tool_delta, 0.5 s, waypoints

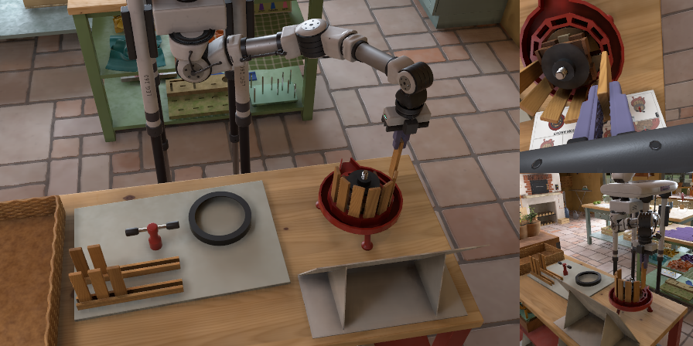R 378 1143 1141, 0 100 1, 99 -1 17, 9. Base. Camera 1439, 0 74 67, 100 0 0

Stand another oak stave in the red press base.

R499500556500500500491 B500500500
